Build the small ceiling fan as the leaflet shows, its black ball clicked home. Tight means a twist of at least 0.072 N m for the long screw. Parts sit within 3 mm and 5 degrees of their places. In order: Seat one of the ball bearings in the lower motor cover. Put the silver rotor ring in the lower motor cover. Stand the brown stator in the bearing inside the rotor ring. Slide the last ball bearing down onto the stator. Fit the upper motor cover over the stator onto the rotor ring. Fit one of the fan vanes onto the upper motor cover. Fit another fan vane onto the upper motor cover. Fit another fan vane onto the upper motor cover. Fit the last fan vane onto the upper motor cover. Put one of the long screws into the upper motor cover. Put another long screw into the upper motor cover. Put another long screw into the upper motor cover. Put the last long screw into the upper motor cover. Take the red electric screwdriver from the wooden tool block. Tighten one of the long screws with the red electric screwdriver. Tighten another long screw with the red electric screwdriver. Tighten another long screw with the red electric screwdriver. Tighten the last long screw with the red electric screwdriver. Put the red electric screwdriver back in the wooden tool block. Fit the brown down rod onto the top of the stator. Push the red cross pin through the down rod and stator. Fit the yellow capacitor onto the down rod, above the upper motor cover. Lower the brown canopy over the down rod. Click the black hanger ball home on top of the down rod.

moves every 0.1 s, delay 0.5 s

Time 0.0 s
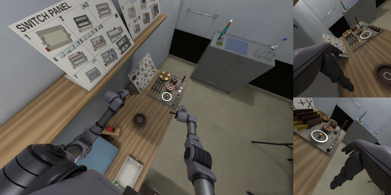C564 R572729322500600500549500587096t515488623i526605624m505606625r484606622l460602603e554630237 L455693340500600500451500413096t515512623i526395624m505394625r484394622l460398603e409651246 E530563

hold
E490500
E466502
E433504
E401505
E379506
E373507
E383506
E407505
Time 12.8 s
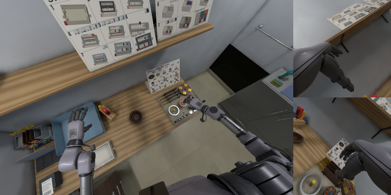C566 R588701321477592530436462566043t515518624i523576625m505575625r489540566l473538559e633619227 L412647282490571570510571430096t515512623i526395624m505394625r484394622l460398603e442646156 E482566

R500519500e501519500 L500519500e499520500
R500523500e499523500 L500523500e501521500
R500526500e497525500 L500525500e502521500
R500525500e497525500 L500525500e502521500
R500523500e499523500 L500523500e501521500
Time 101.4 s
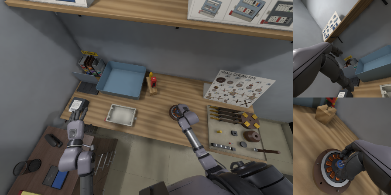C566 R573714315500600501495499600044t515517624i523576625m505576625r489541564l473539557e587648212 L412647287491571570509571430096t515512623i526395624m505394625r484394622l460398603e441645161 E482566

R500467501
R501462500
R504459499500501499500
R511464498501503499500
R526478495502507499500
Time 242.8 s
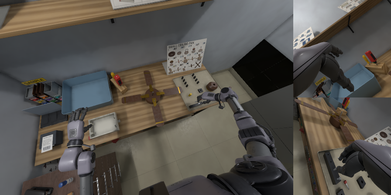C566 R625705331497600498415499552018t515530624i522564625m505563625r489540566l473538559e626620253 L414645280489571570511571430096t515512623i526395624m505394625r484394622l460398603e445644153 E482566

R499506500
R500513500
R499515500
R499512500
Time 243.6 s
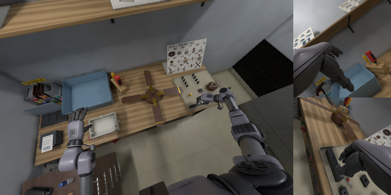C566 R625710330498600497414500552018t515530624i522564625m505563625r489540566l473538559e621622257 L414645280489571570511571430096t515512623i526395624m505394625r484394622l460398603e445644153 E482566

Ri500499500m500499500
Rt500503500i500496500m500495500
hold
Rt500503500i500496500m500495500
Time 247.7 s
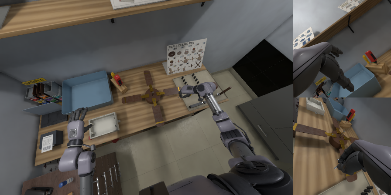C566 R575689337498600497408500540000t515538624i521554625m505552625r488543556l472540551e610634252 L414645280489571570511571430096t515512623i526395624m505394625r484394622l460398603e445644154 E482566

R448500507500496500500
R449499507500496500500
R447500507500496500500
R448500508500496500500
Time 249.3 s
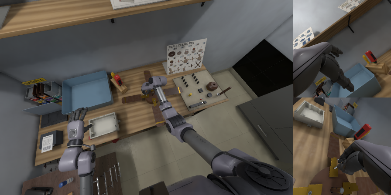C566 R500695346499600497402500520000t515538623i521554625m505552625r488543556l472540551e543635269 L414645280489571570511571430096t515512623i526395624m505394625r484394622l460398603e445644153 E482566

R498502501
R497503502
R498502502
R499502501
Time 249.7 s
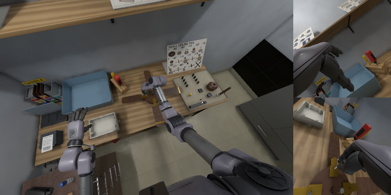C566 R500695346499600497402500520000t515538623i521554625m505552625r488543556l472540551e543635269 L414645280489571570511571430096t515512623i526395624m505394625r484394622l460398603e445644153 E482566

R500503501
R500504500
R501505500
R501506498
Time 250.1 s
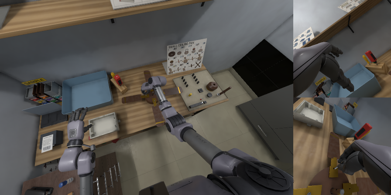C566 R499696347499600497402500520000t514538623i521554625m505552624r488543556l472540551e542635270 L414645280489571570511571430096t515512623i526395624m505394625r484394622l460398603e445644153 E482566

R500499500t501506498m500497499
hold
Ri500497499
R500500499m500499500
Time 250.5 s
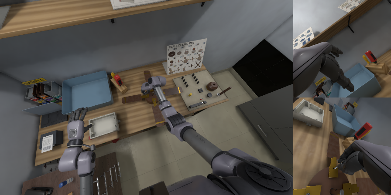C566 R499697347499600497402499520000t514538623i521554625m505551624r488543556l472540551e542634270 L414645280489571570511571430096t515512623i526395624m505394625r484394622l460398603e445644153 E482566

hold
Ri500498500
Rt501501500i500499500m500501500l500500501
R500498500r500500501
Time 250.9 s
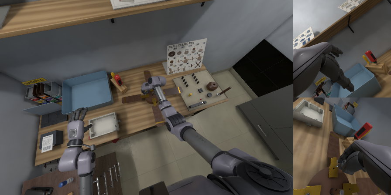C566 R499697347499600497402500520000t515541623i521552624m505549623r488543556l472540551e542634271 L414645280489571570511571430096t515512623i526395624m505394625r484394622l460398603e445644153 E482566

R500496500t500501500m500500501r500500502l500499502
R500495500m500499500r500499502
hold
hold
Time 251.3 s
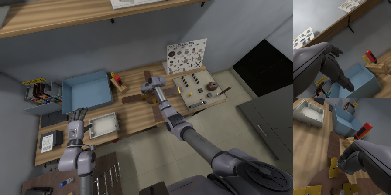C566 R499697347499600497402500520000t515541623i521552625m505549624r488543556l472540551e542634270 L414645280489571570511571430096t515512623i526395624m505394625r484394622l460398603e445644153 E482566

R500500500
hold
Rt500502500
hold
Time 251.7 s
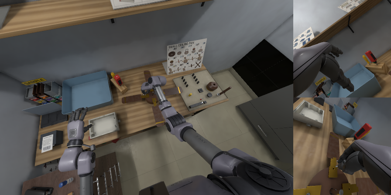C566 R499695347499600497402500520000t515540623i521552625m505549624r488542558l472539553e542634270 L414645280489571570511571430096t515512623i526395624m505394625r484394622l460398603e445644153 E482566

Rt500503499
Ri500498500m500499500
Rt500503499m500498500
hold
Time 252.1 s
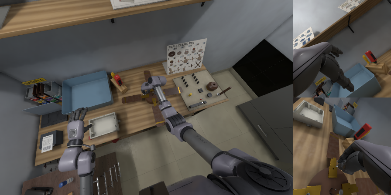C566 R499695347499600497402500520000t515540623i521552625m505549624r488542558l473539553e542634270 L414645280489571570511571430096t515512623i526395624m505394625r484394622l460398603e445644153 E482566

Rt500504499i500497499m500498499r500501499
Rm500498499l500501499
R500501500t500505499
R503505498500499499500
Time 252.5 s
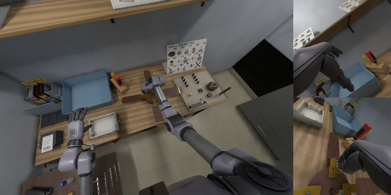C566 R499695347499600497402500520000t515540623i521552625m505549624r488542558l473539553e542634270 L414645280489571570511571430096t515512623i526395624m505394625r484394622l460398603e445644153 E482566

R505509497m500498499
R504507497t501505498i500497499m500497499r500500499
Rt501506498
Rl500500499
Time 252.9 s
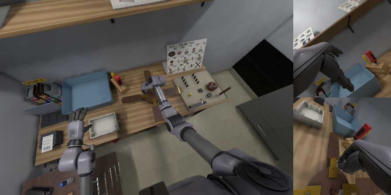C566 R499695347499600497402500520000t514540623i521551625m505548624r488543557l472540552e542634270 L414645280489571570511571430096t515512623i526395624m505394625r484394622l460398603e445644153 E482566

hold
hold
hold
hold
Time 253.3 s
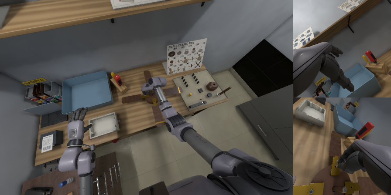C566 R501698346500600497402500519000t514541623i521551625m505548624r488543557l472540552e543635270 L414645280489571570511571430096t515512623i526395624m505394625r484394622l460398603e445644153 E482566

hold
hold
hold
hold
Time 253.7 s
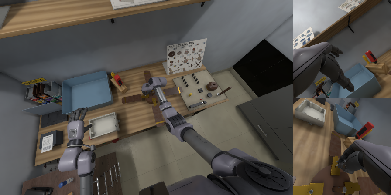C566 R501698346500600497402500519000t514541623i521550625m505548624r488543556l472540551e543635270 L414645280489571570511571430096t515512623i526395624m505394625r484394622l460398603e445644153 E482566

hold
hold
hold
R501501500
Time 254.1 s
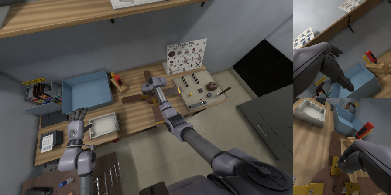C566 R500698346500600497402500519000t514542623i521550625m505548624r488543556l472540551e543635270 L414645280489571570511571430096t515512623i526395624m505394625r484394622l460398603e445644153 E482566

R503502500t500505498m500497498
R504503499
R503503499
R501503500
R500504500
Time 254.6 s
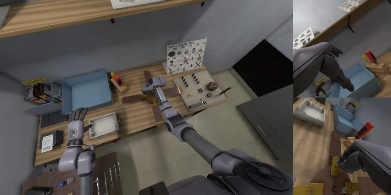C566 R500698346500600497402500519000t514542623i521550625m505548624r488543556l472540551e543635270 L414645280489571570511571430096t515512623i526395624m505394625r484394622l460398603e445644153 E482566

R499504500
R499504500
R498504500t500503499
R498505500m500499500
